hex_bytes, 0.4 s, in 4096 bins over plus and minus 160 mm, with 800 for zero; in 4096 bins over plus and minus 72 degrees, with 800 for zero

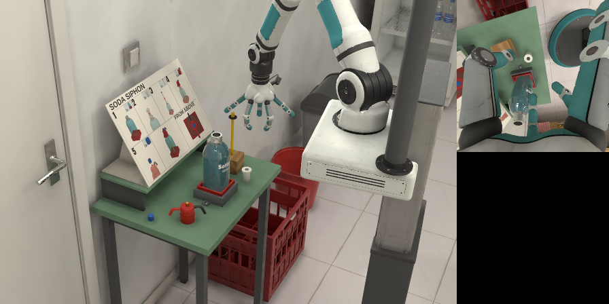R 125 1067 1892, 1 100 -1, -10 0 -100, 84, tips 0 -57 147, 113 -37 129, 27 38 147, -27 38 147, -113 -37 129. Camera 1311, 1 53 85, 100 -2 0

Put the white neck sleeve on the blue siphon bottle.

69E890B498087F57BF9F98008B38018008008007D17BA80182F7BA801800800800
